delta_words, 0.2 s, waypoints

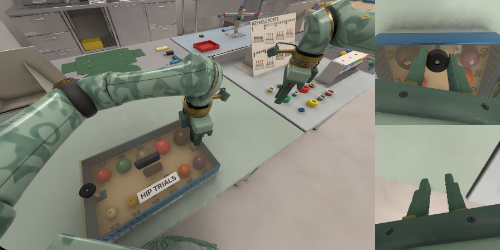R 321 296 377, 1 100 0, 46 0 89, 24. L 24 352 248, 0 100 0, 29 0 -96, 30. Base. Camera 457, 0 76 65, 100 0 0

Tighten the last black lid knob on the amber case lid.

R right 0 L left 1 away 1 cw 11 close 29 B500500500
